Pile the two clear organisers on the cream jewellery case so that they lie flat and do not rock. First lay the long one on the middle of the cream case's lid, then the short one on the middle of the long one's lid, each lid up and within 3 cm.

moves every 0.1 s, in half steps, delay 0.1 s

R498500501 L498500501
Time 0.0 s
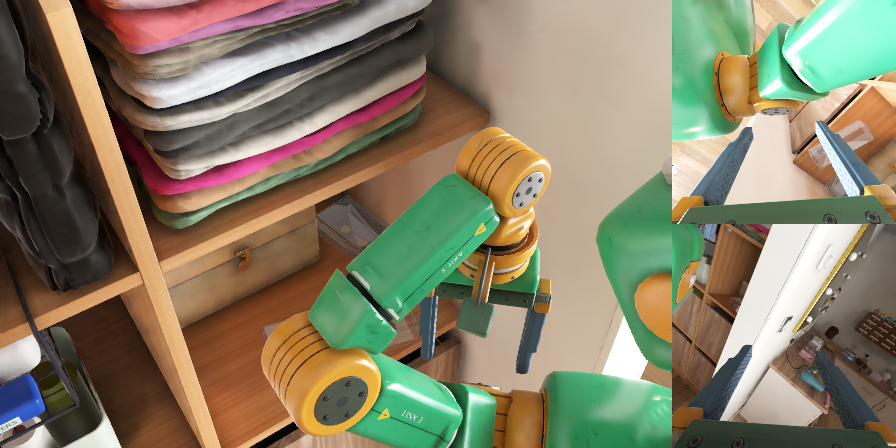C544 R655650365420518558548459578080e669650294 L531644348500600501402499522080e495610324

L501504504498496492500
L507508511493488483500e479514522
L512514524488476472500e469520533
L520518538482464463500
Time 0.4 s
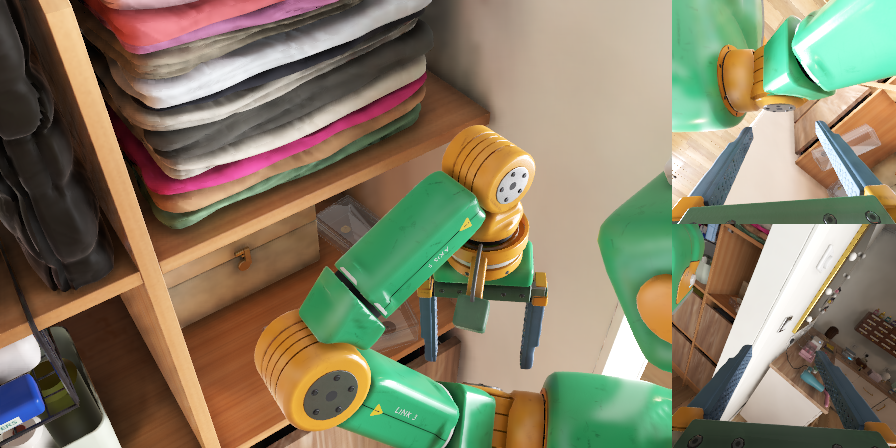C544 R656650365420517558548459578080e669650294 L533645350511599496402512513080e491612328

L523522548479458460500
L524524552479454460500
R498500499 L523524554480450462500
L520526559482446463500
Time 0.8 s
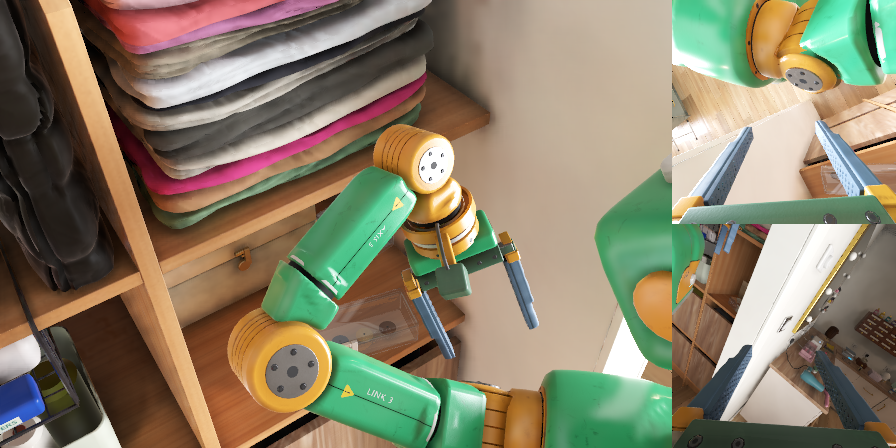C544 R655650365420518558548459578080e669649294 L538649359539591489409537482080e486617333

L515528562483444467500e473546507
L509532566482442470500e477544500
L506534569483440474500e484536494
L503538572483440476500e490524486
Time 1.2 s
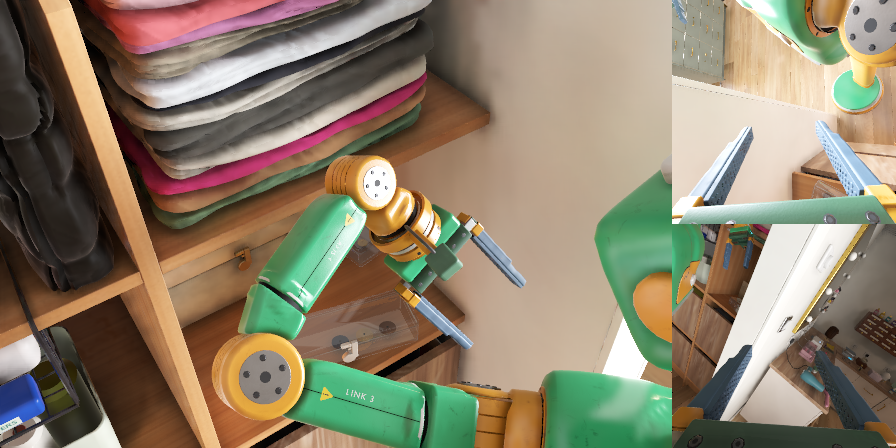C544 R655650365420518558548459578080e669650294 L542655373563577497436550442080e480627335

L497540573486438479500e496510476
L488542573489436480500e501500473
L482544571489436482500
L473544571492434484500
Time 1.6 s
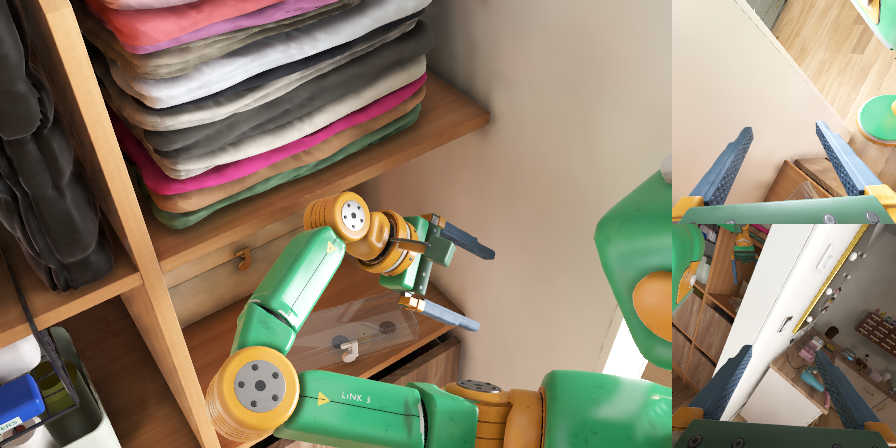C544 R655650365420518558548459578080e669650294 L542663389573566519476549416080e478631332

L464544567496432485500
L455544564498434484500
L447546558497436480500
L441548551496436476500
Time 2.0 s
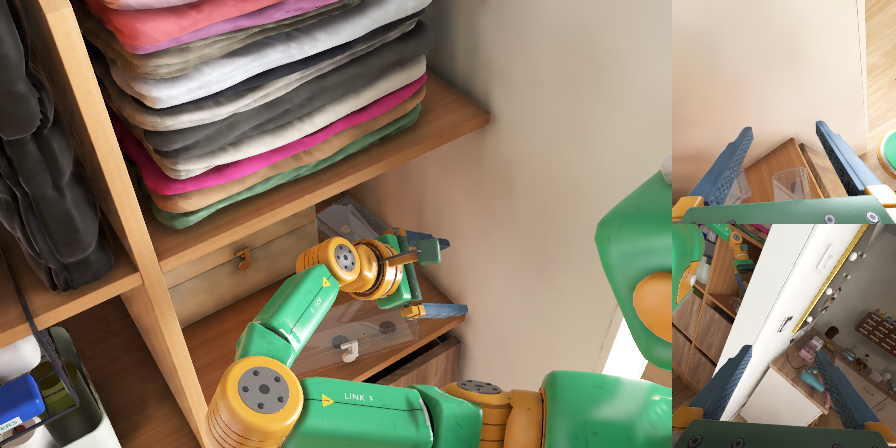C544 R655650365420517558548459578080e669650294 L533674405564556552530543415080e479630327

L438548546496436476500
L433548545494436479500
L430550541494436479500
L426550540493434481500
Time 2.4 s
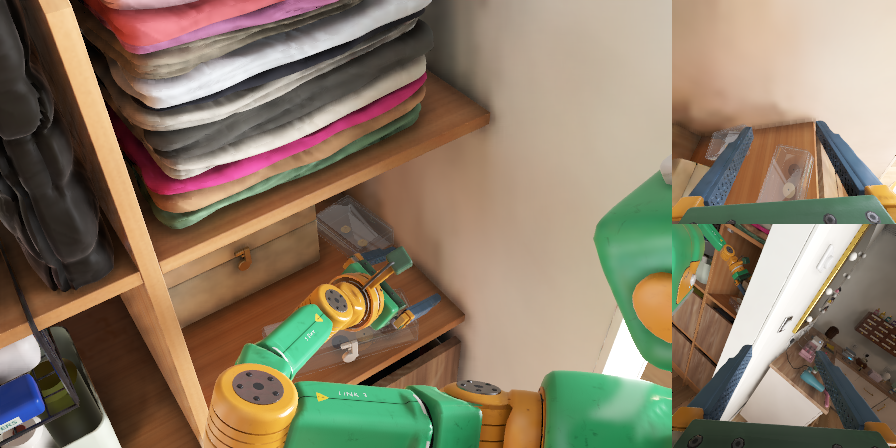C544 R655650365420518558548459578080e669650294 L522683414549550572567531433080e479631327

L423548539492434484500
L422548535492434484500
L423546529492432486500
L423544522490432486500
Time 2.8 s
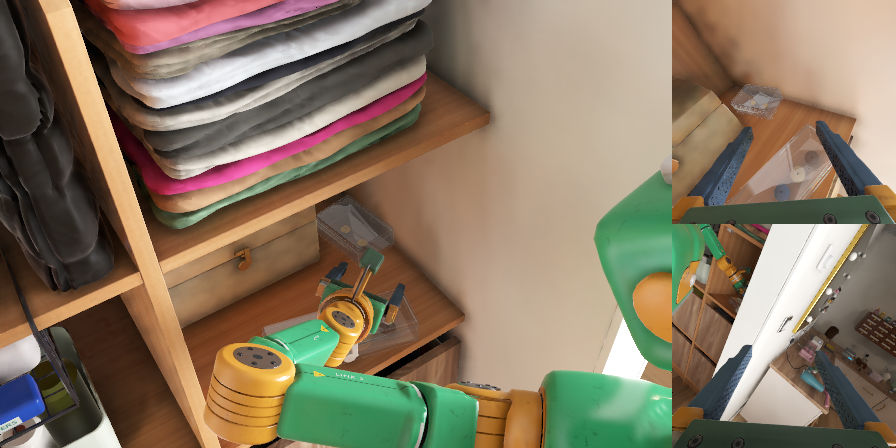C544 R655650365421518558548459578080e669650294 L507693423519550585594515470080e477633334

L429542515490434486500e494534539
L438538506492434486500
L452532498493444487500
L465524495494460491500
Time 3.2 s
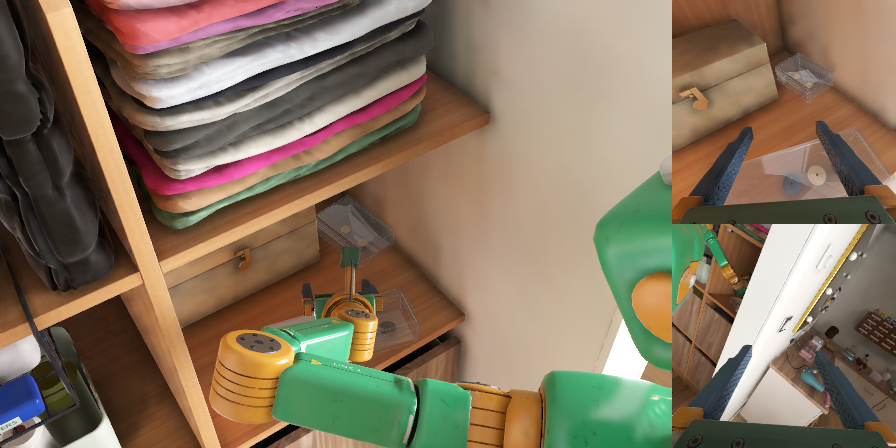C544 R655650365421518558548459578080e669650294 L494702426485556581599503516080e476639343

L478512495497476495500
L491504496
hold
hold
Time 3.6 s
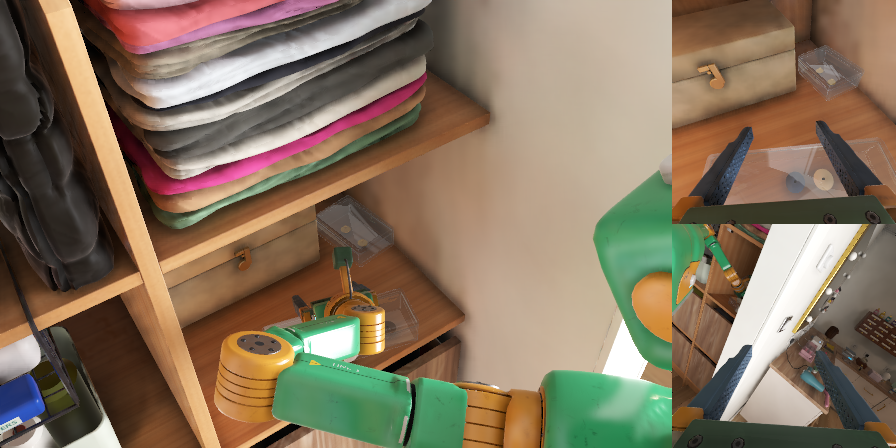C544 R655650365420518558548459578080e669650294 L490705426476559577595500530080e476644346

hold
hold
L501502502500498500500
L501508504
L502516506500498500500
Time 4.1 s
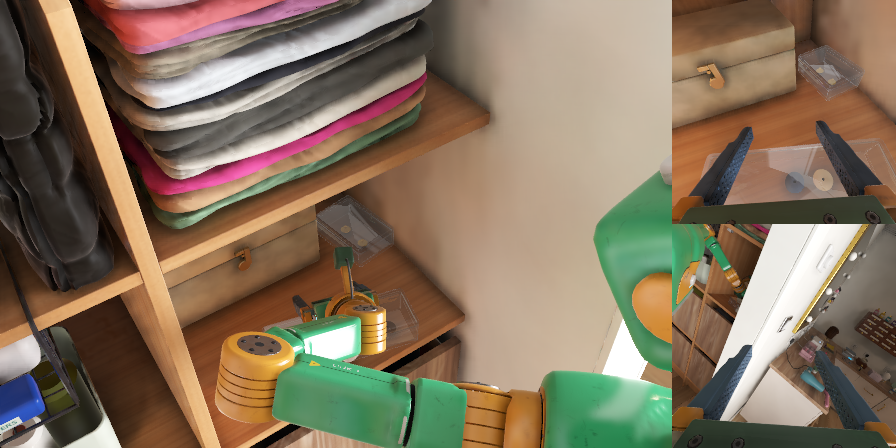C544 R655650365420518558548459578080e669650294 L490705426475559577595500531080e476644346

L502522506502498499500
L501524504
L499522498
L503512489500502500500
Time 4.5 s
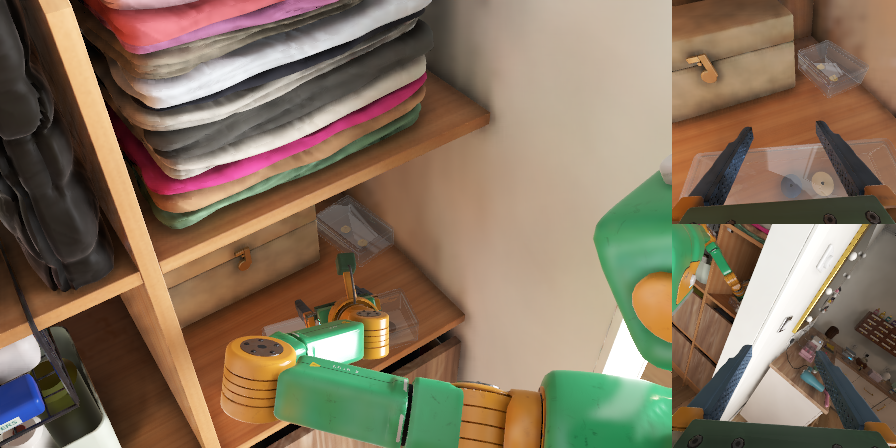C544 R655650365420518558548459578080e669650294 L491710428474558577595500532080e476650349

L507504480498504501500
L511504470498506501500
L512504468498508501500
L514504467498508501500
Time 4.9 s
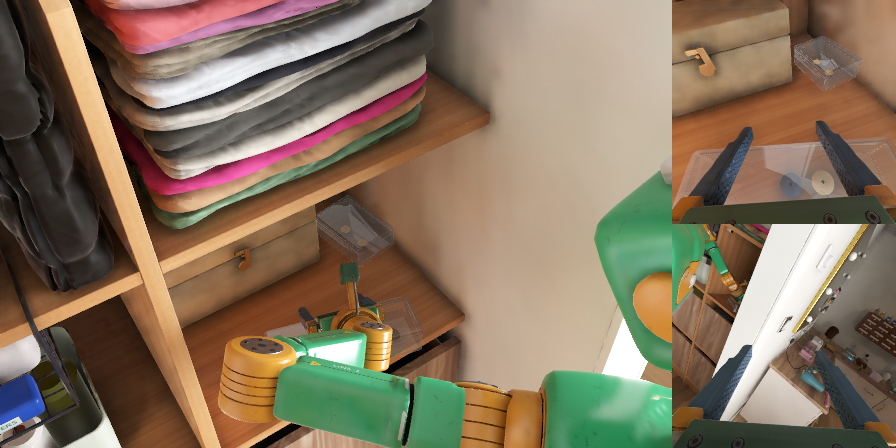C544 R655650365420517558548459578080e669650294 L492710424477558578596499529080e476647348

L512504468498508501500
L509504473498508501500
L507504480498506501500
hold
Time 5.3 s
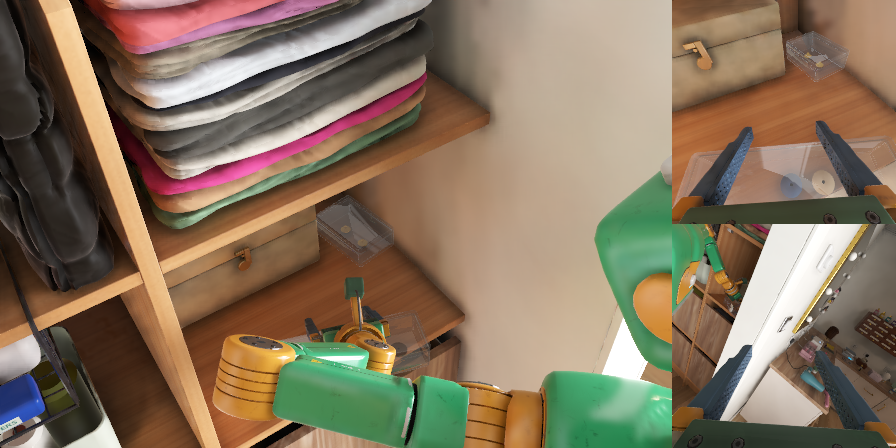C544 R655650365420517558548459578080e669650294 L495710418482558579597499523080e476643345

L500504494
hold
hold
L499498496499502502500
L500492494
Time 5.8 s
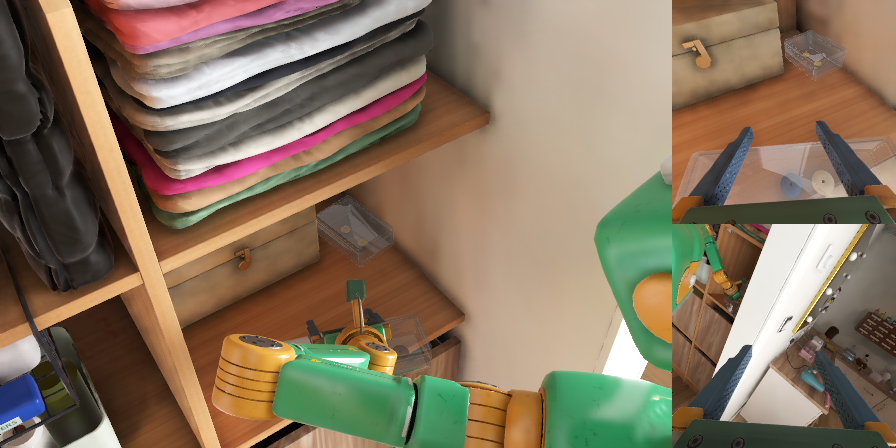C544 R655650365420517558548459578080e669650294 L495710417482558579597499523080e476642345

L502480493501506504500
L506472492506512507500
L516470490514524513500
L525470485522536521500
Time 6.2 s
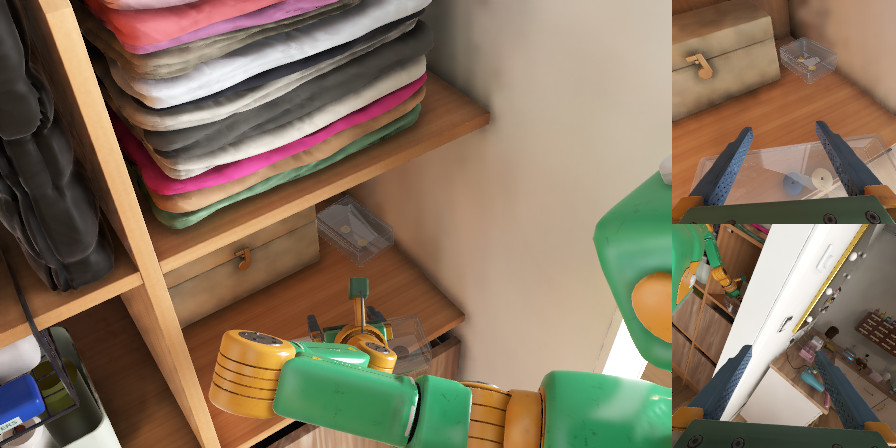C544 R655650365420517558548459578080e669650294 L497705416486554583599504514080e477638343

L534474481529546525500
L543476474537552530500
L548480464542552532500
L552482455544546534500
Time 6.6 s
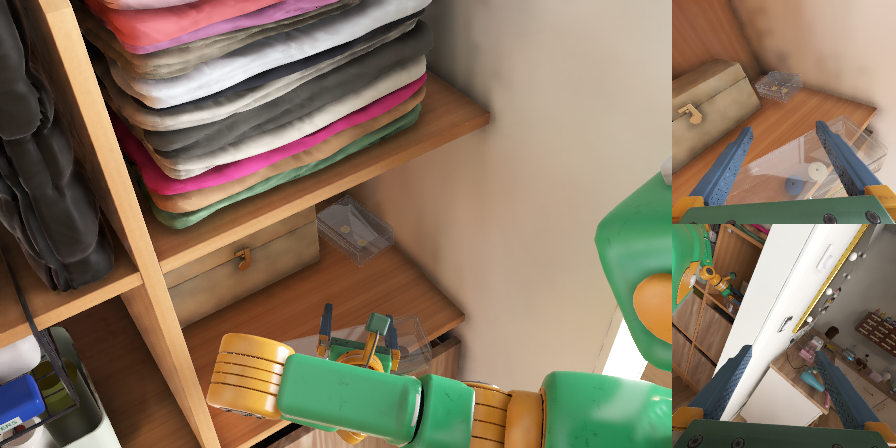C544 R655650365420517558548459578080e669650294 L504700411505532594597523488080e477637342

L552486445546536540500
L548494438547524545500
L539506438542506551500
L530516442534492557500
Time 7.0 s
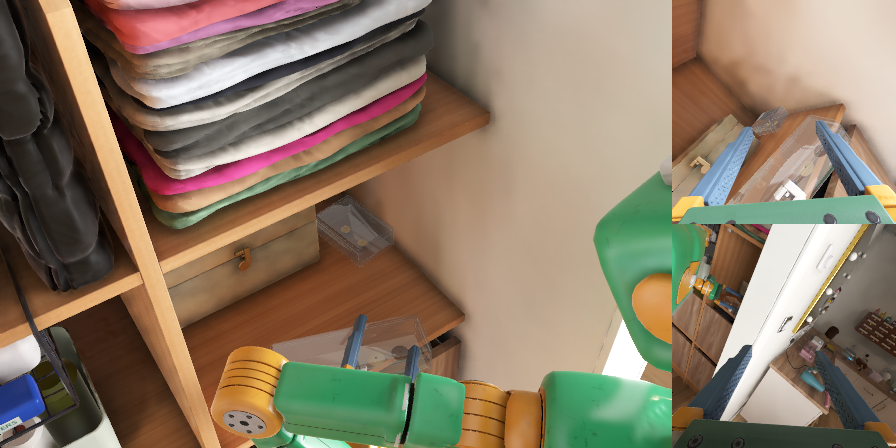C544 R655650365420518558548459578080e669650294 L514698398518502598578561485080e476655346

L519528456523480562500
L511538470515474564500
L504546484505470567500
L499550498497470565497e530564482
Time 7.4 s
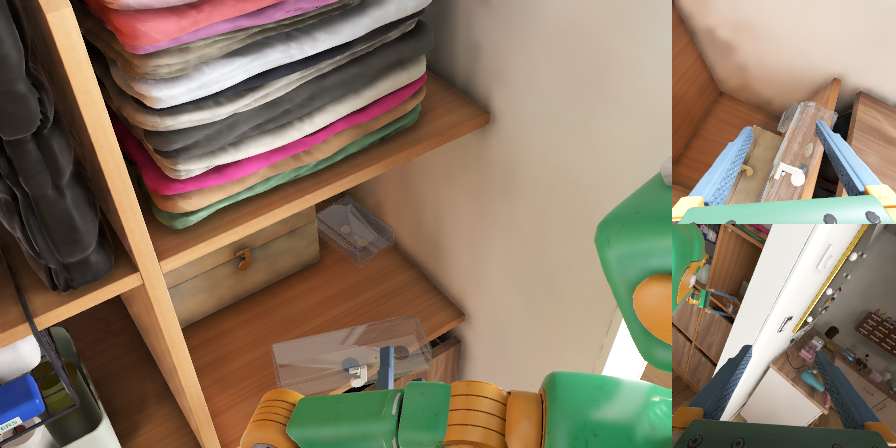C544 R655650365420518558548459578080e669650294 L517706391499495600542591505080e482676346

L496548507491474560500e523546471
L492544510489480553494e517534471
L494534510490486540500e513524478
L496522507492492525500e509512485
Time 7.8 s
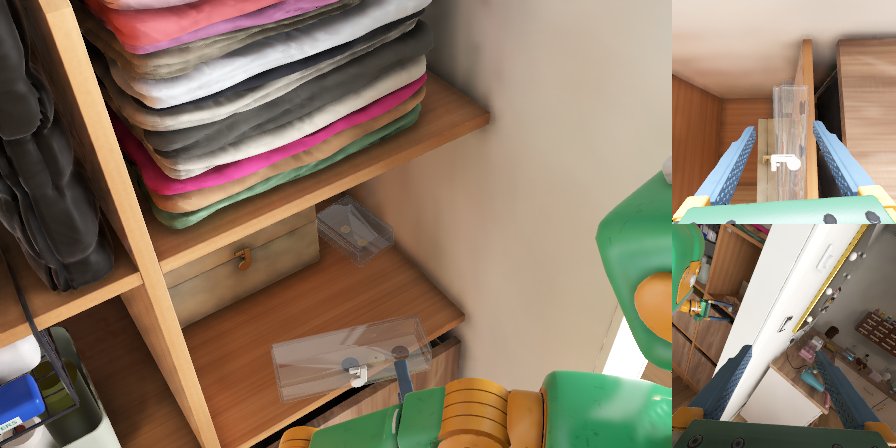C544 R655650365420518558548459578080e669650294 L516715393484498599504600502073e486685340

L497512503495498512500e502504493
L498504501497500503500
hold
hold
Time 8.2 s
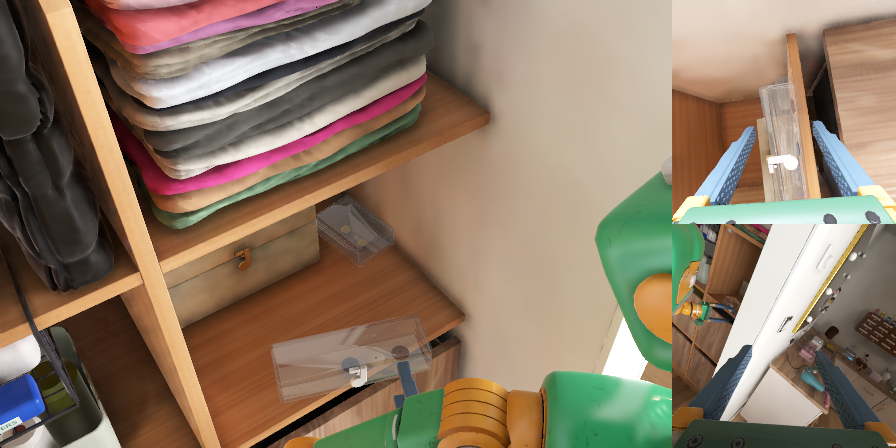C544 R655650365420517558548459578080e669650294 L516716393482500598498600500073e486685340

hold
hold
L498502499
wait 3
L495500505
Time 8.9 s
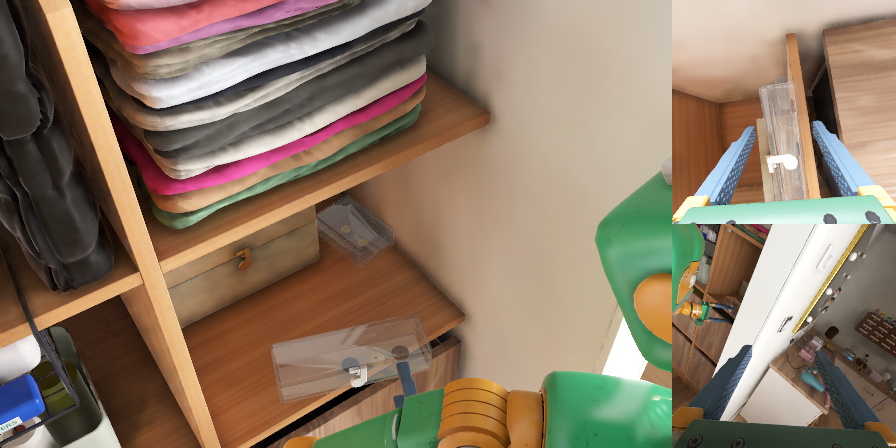C544 R655650365420517558548459578080e669650294 L516716393482500598499600500073e486685340

L493500514501500498500
L490498523501500496500
L489500530501500496500
L490500532501500496500
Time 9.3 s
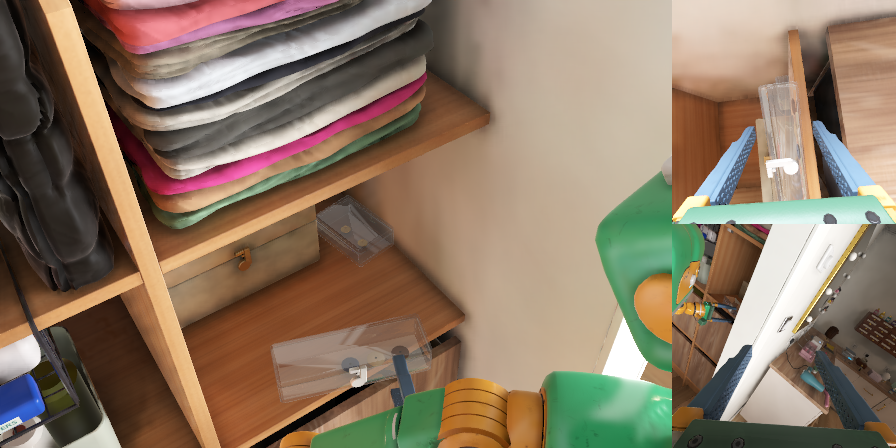C544 R655650365420517558548459578080e669650294 L514716398483500598501600501073e486684341

L489500530499500496495
L493500520
L496500509
L497500503
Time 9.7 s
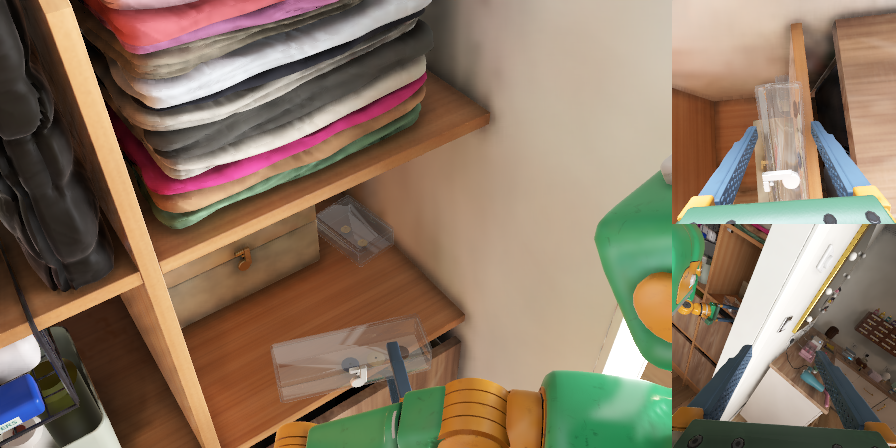C544 R655650365420517558548459578080e669650294 L513716403483500599503600500068e485683343

hold
hold
L499500498500500500481
hold
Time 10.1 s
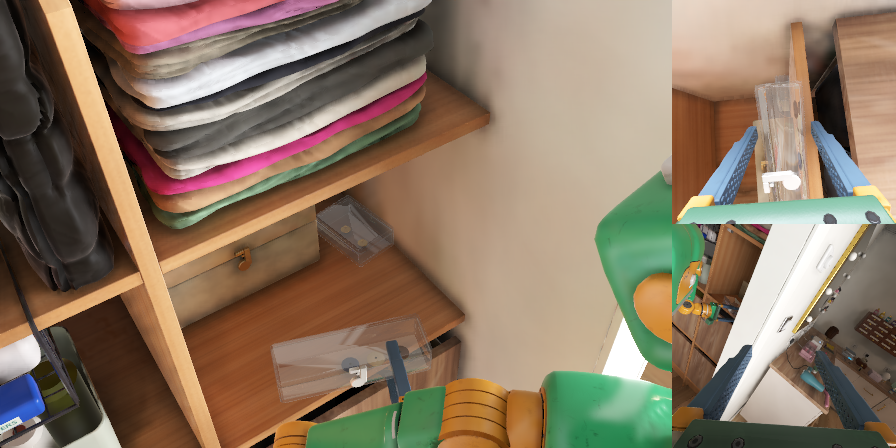C544 R655650365420517558548459578080e669650294 L513716403483500599502600500068e485682343

hold
L498502501500500500495
hold
hold
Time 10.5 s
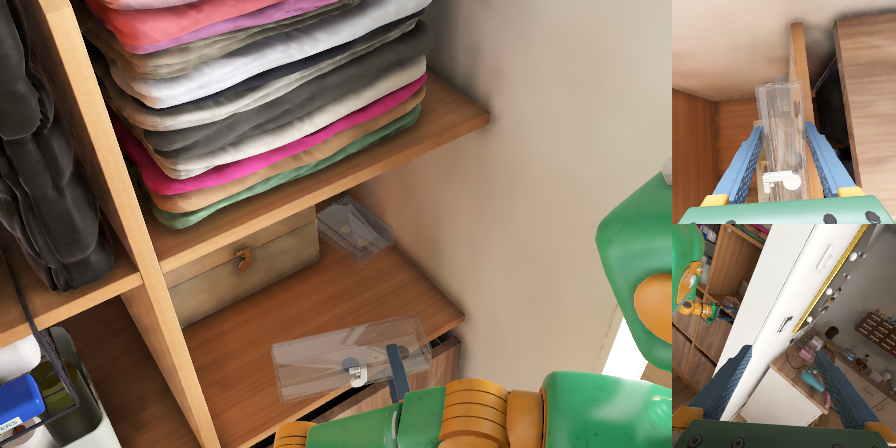C544 R655650365420517558548459578080e669650294 L513716403483500599502600500051e485682343

hold
L498498499
L499492498
L499482498
L500474500502500499500
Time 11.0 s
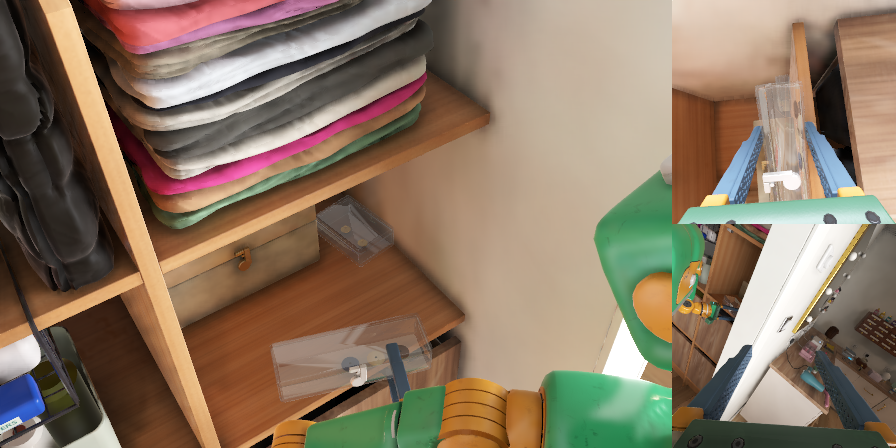C544 R655650365420518558548459578080e669650294 L513714403483501599503600500051e485682343

L495466505
L491460515502502499500
L483456529
L475454540502502501500
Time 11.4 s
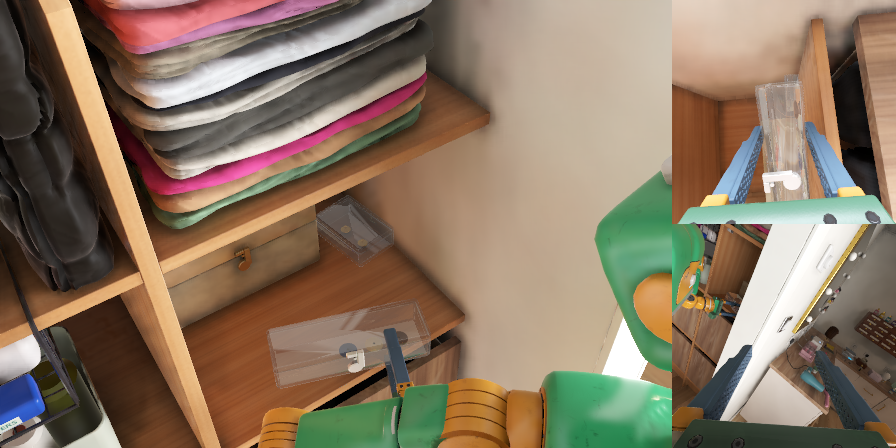C544 R655650365420517558548459578080e669650294 L512707405484501599504600499051e482677345

L469450548502502501500
L462446552501502502500
L457442549
L456440543
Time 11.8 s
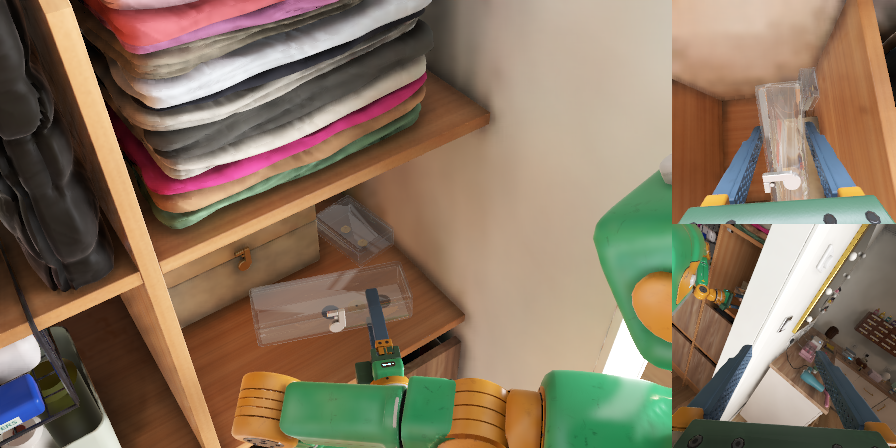C544 R655650365420517558548459578080e669650294 L505694417487501599503600499051e477659349

L451438540
L446438539502496501500
L441442536502492501500
L437448537502488499500
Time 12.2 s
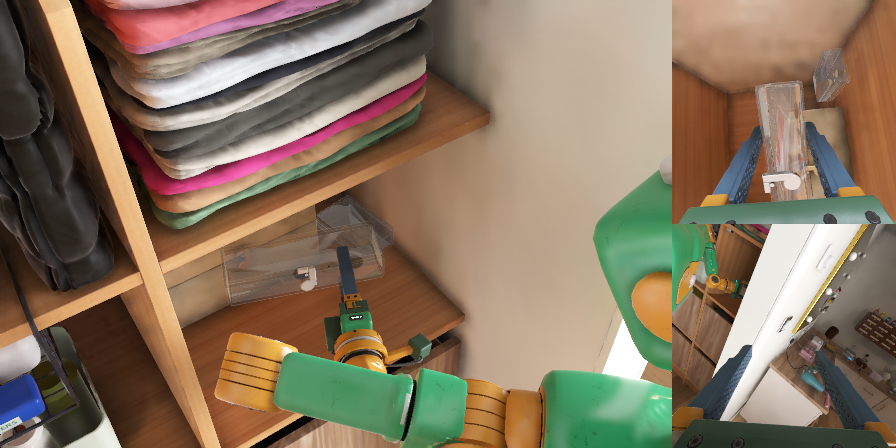C544 R655650365420517558548459578080e669650294 L496683425486501599503600499051e476646348

L434456540502488499500
L433466545502486501500
L434478549502484501500
L437488552501484502500
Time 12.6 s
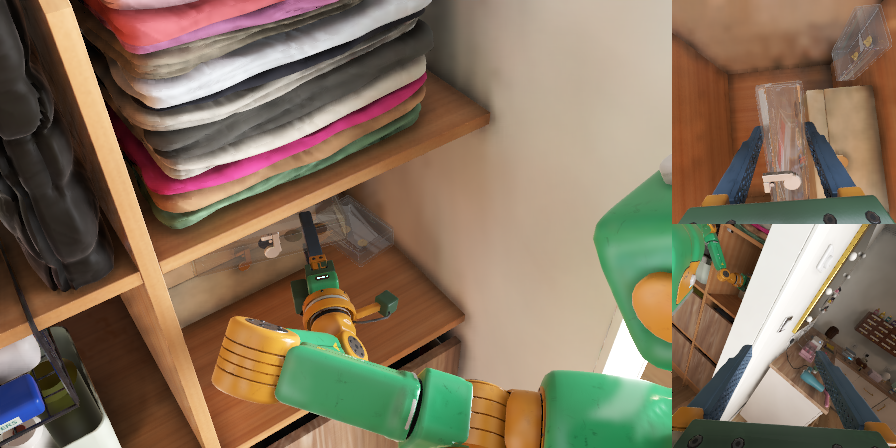C544 R655650365420517558548459578080e669650294 L483675434478500598503600500051e477638346

L446496547501486502500
L456500538500488500500
L470502527500492500500
L481502515501494502500
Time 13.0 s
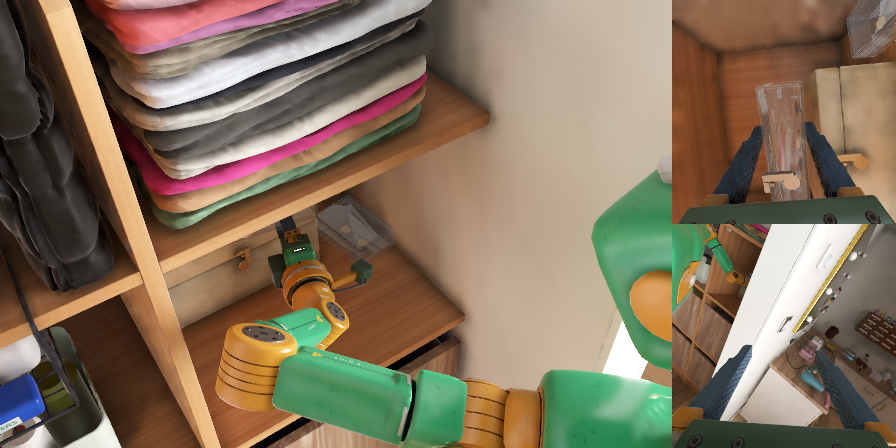C544 R655650366421518558548459578080e669650294 L472674445469501595503600500051e477645349

hold
L498500499
hold
hold
hold
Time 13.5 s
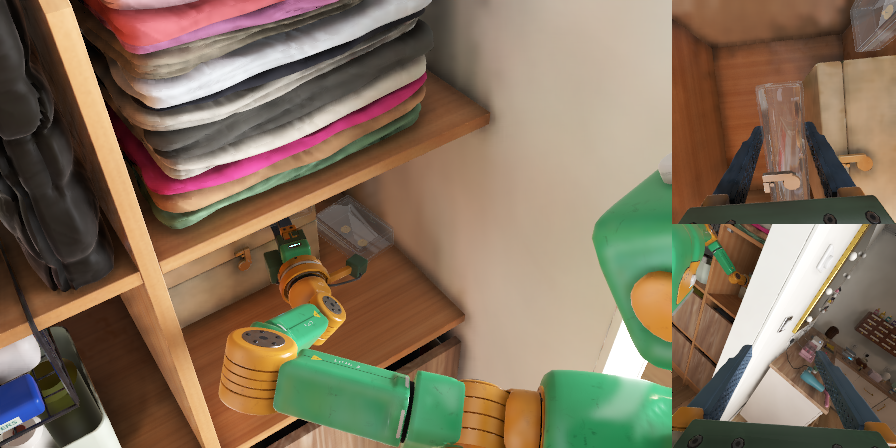C544 R655650365420518558548459578080e669650294 L471675446468500595503600501051e476646349

hold
L501498498
hold
L503496495
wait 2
L499500498
L500502500
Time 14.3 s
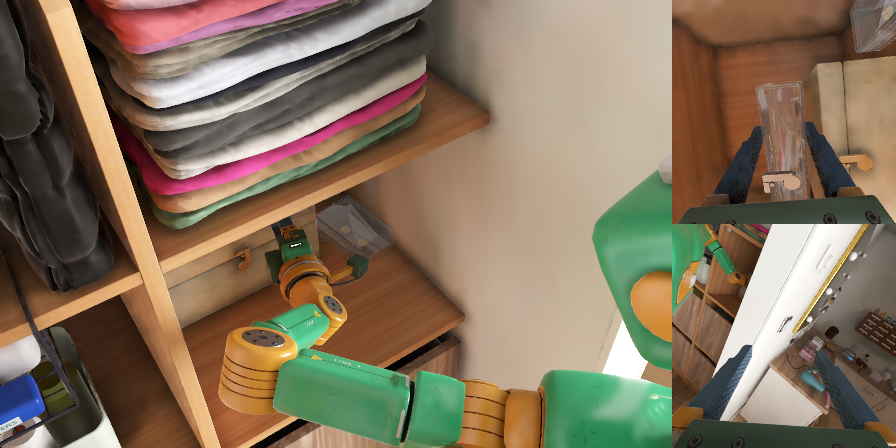C544 R655650365420518558548459578080e669650294 L471675446468500595503600501051e477646349

L501506502
L499514504
L500522506
L500524506502500501500
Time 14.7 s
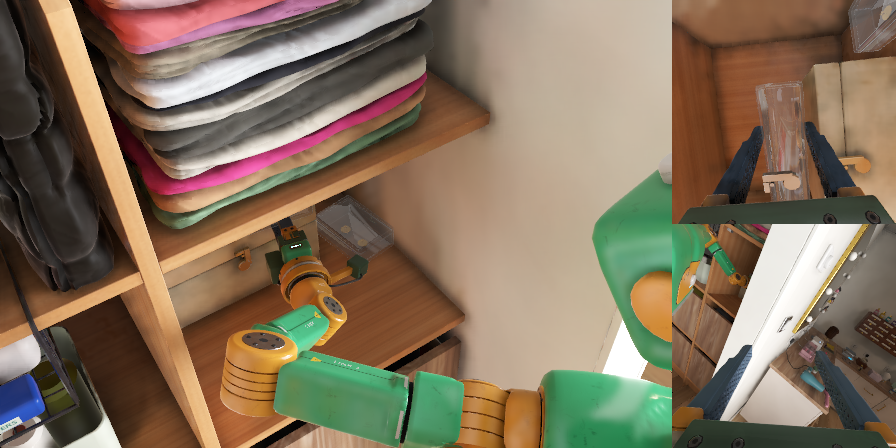C544 R655650365420518558548459578080e669650294 L471677447468500595503600501051e477650350

L500522506
L501518502
L500510500
L501504498500500500518
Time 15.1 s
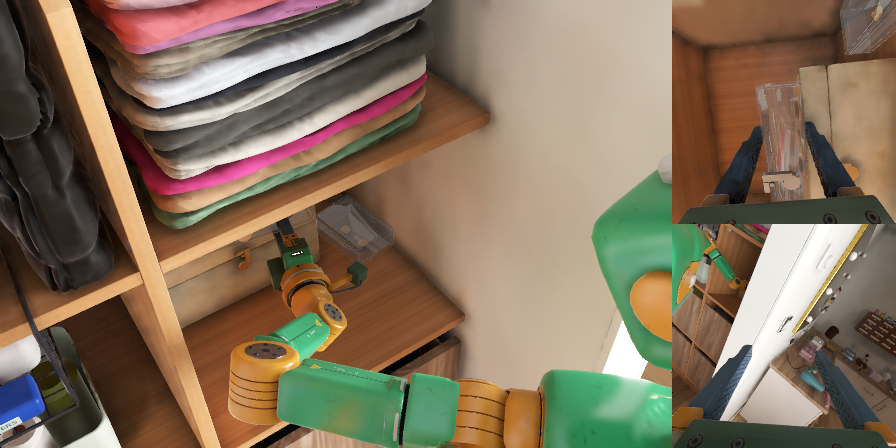C544 R655650365420518558548459578080e669650294 L471681449468499595502600502051e477655351

hold
L499504498
hold
L500500494
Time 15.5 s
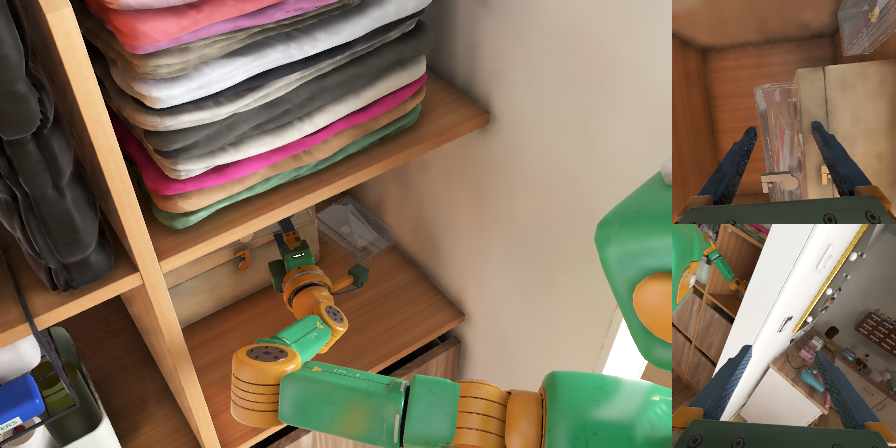C544 R655650365420518558548459578080e669650294 L471682449468499595503600502069e477655351

L503498487
L506496476499500498500
L509498464498498494500
L508494461500492485500
